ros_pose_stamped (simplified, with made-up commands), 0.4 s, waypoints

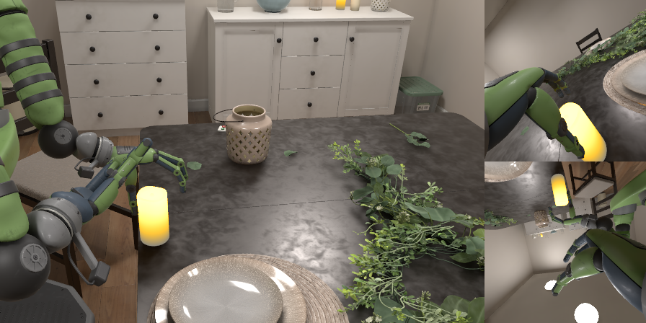R 518 -478 1116, 69 54 49, -23 80 -55, 35, tips 16 5 146, 15 77 144, 6 34 81. L 550 -217 873, 43 6 -90, -89 -13 -44, 103, tips 15 28 141, 28 -88 146, 8 -91 146. Camera 549 -1157 1450, 17 87 -47, 98 -18 3
right_pose: {position: {x: 0.5183, y: -0.4783, z: 1.1159}, orientation: {x: -0.315, y: 0.397, z: -0.009, w: 0.862}}
right_gripper: {position: 0.0346}
right_thumb: {thumb_x: 0.0157, thumb_y: 0.0055, thumb_z: 0.1461}
right_index: {index_x: 0.0149, index_y: 0.0766, index_z: 0.1439}
right_middle: {middle_x: 0.0061, middle_y: 0.0336, middle_z: 0.0811}
left_pose: {position: {x: 0.5496, y: -0.2165, z: 0.8729}, orientation: {x: -0.738, y: 0.637, z: -0.148, w: 0.168}}
left_gripper: {position: 0.1025}
left_thumb: {thumb_x: 0.0147, thumb_y: 0.0282, thumb_z: 0.1406}
left_index: {index_x: 0.0281, index_y: -0.0878, index_z: 0.1458}
left_middle: {middle_x: 0.0077, middle_y: -0.0909, middle_z: 0.1459}

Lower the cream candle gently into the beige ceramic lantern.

right_pose: {position: {x: 0.5182, y: -0.4784, z: 1.1159}, orientation: {x: -0.315, y: 0.398, z: -0.009, w: 0.862}}
right_gripper: {position: 0.0350}
right_thumb: {thumb_x: 0.0150, thumb_y: 0.0056, thumb_z: 0.1460}
right_index: {index_x: 0.0148, index_y: 0.0764, index_z: 0.1439}
right_middle: {middle_x: 0.0062, middle_y: 0.0338, middle_z: 0.0809}
left_gripper: {position: 0.0836}
left_thumb: {thumb_x: 0.0150, thumb_y: 0.0278, thumb_z: 0.1404}
left_index: {index_x: 0.0263, index_y: -0.0668, index_z: 0.1461}
left_middle: {middle_x: 0.0070, middle_y: -0.0719, middle_z: 0.1470}
